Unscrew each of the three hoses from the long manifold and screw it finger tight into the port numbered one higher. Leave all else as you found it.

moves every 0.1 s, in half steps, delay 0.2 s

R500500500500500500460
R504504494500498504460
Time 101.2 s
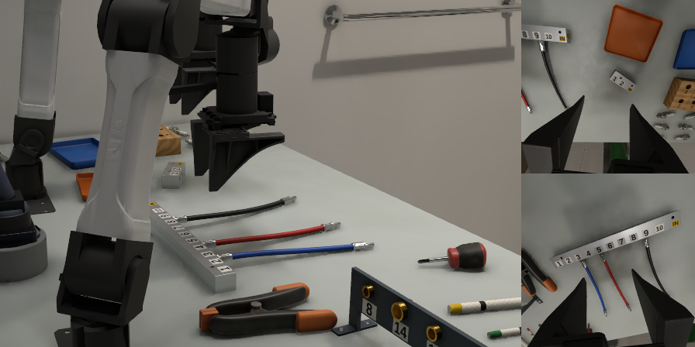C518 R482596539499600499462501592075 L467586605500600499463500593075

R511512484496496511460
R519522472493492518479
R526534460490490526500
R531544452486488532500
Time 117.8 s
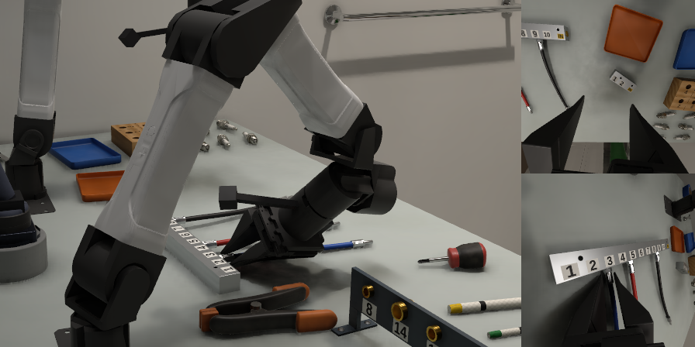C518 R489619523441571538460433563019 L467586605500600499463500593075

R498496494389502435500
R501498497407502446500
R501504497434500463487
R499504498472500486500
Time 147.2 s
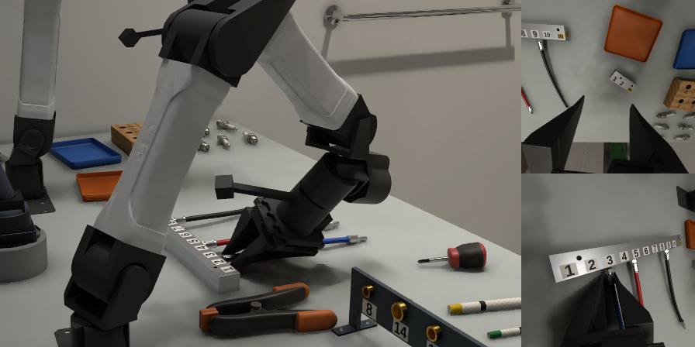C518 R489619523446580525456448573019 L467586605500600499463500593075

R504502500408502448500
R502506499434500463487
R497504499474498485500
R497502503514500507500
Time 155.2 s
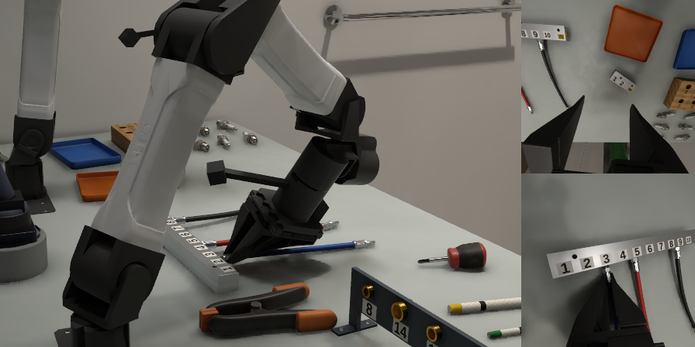C518 R490618524447581526456448573010 L467586605500600499463500593075

R504490500487498495500
R501494497443502474500
R499500498410502452500
R498500501391502438500
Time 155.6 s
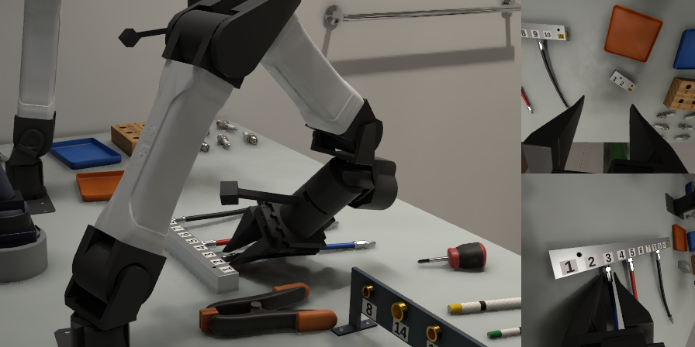C518 R490618524442573535459436565019 L467586605500600499463500593075

R501498502389502435500
R503502501407502446500
R501506497431502462487
R497506497460500478500
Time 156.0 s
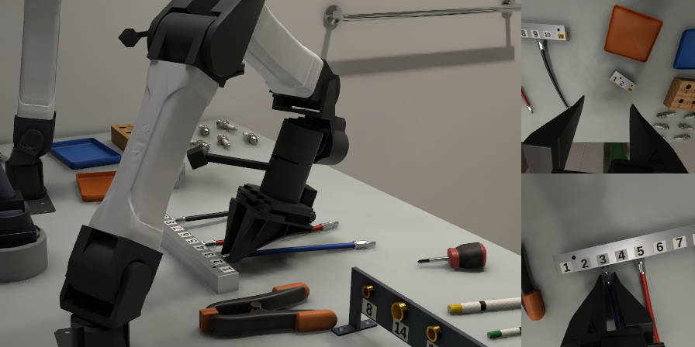C518 R490618524471594483449500586019 L467586605500600499463500593075

hold
hold
hold
hold
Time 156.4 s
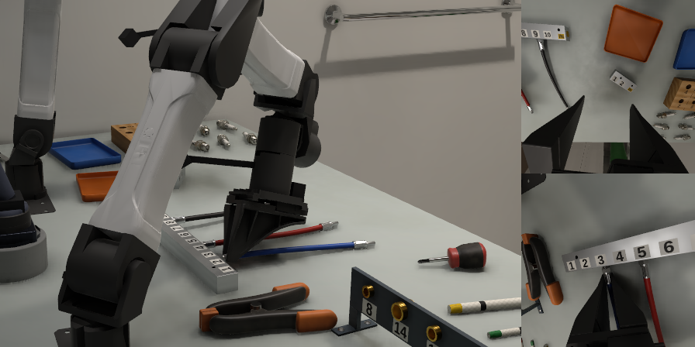C518 R490618523484591462450526583010 L467586605500600499463500593075

R500504504509502507500
R501502506529502516500
R499502507563500534500
R499502507593502549500
R499504507613500560500
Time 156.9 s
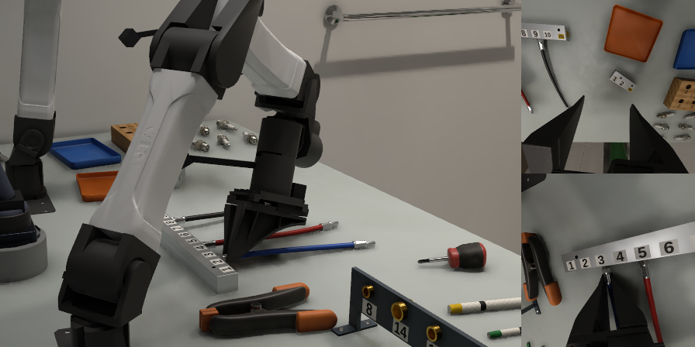C518 R490618523480592466449520584010 L467586605500600499463500593075

R500504504618498562500
R501504502599496549500
R502502499570496531510
R506496498525498509509
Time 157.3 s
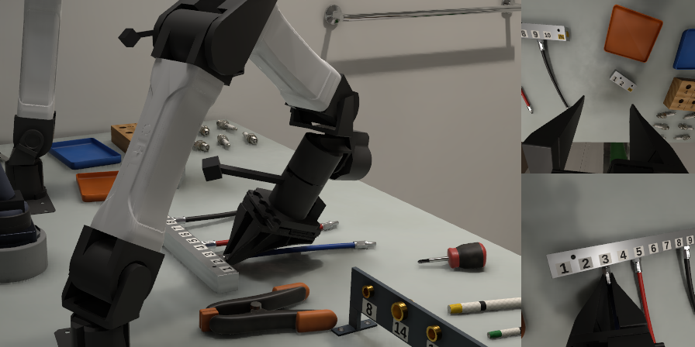C518 R490619524450584519454456577010 L467586605500600499463500593075

R506490499486500493500
R501494497444504472500
R498496496412504453500
R497496499393502437500
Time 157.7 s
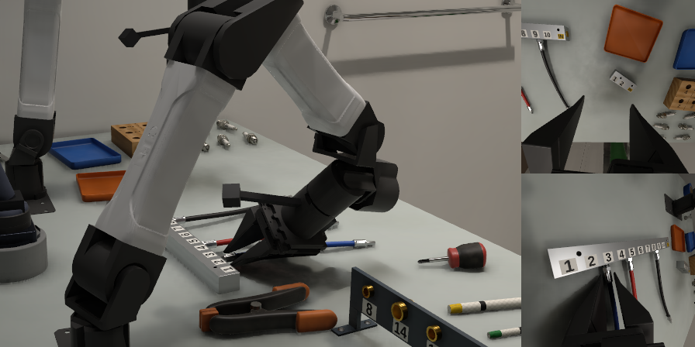C518 R490618524441572537460434563019 L467586605500600499463500593075

R500494500389500435500
R503498501409500446500
R499504498434500463487
R497506497472500486500
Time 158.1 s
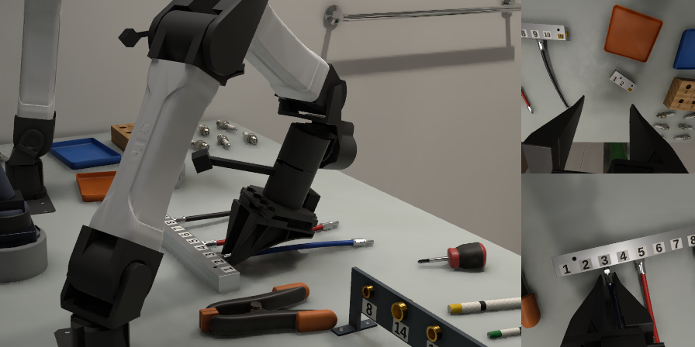C518 R490618523467594490449492586019 L467586605500600499463500593075

R498502501512500508500
R498504505555500531500
R498504505591500550500
R498504505610500559500
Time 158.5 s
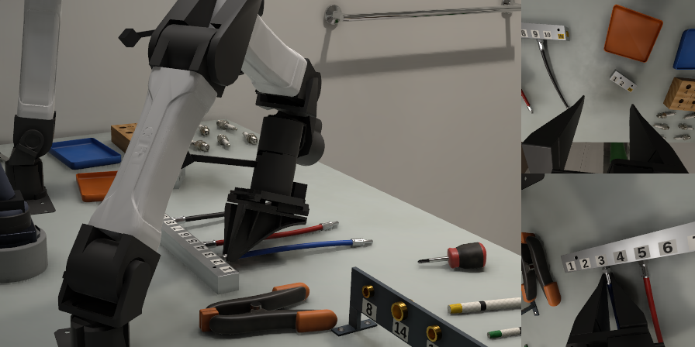C518 R490618523480592467449519584010 L467586605500600499463500593075

R499504503616498561500
R498506501598498549500
R498504496570496531510
R503496497526498510509
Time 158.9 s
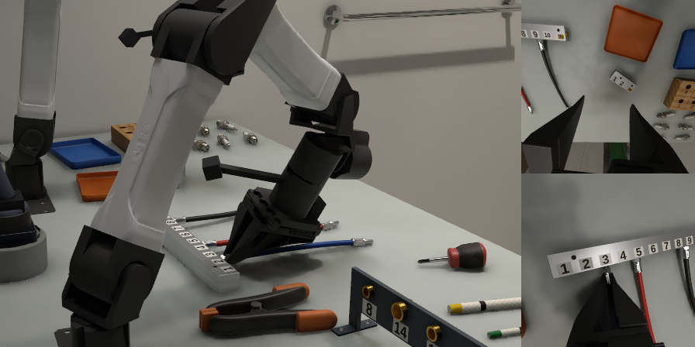C518 R490619524450584519454456577010 L467586605500600499463500593075

R502490499486500493500
R499494498442502473500
R497496499410502452500
R500496500393502437500
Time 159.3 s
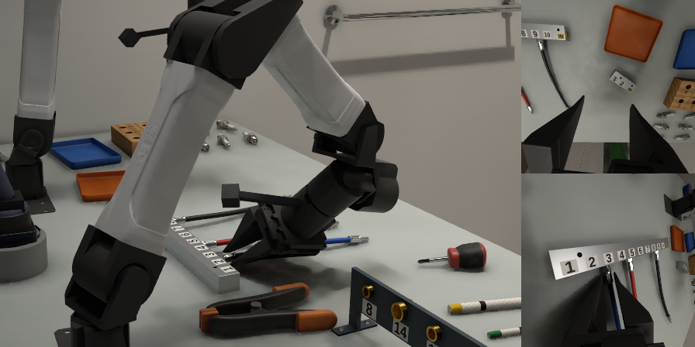C518 R490618524441571538460433563019 L467586605500600499463500593075

R501494497391502434500
R503498497409502446500
R501504497432500464487
R497504499472500486500
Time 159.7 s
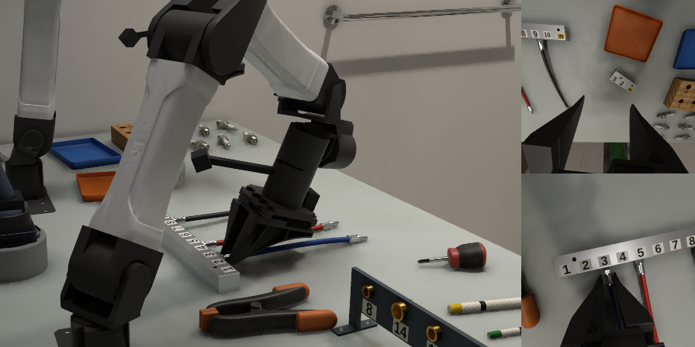C518 R489618523467594490449491586019 L467586605500600499463500593075

R499502503511498506500
R498502505554500529500
R497504503590500548500
R497506503611500561500
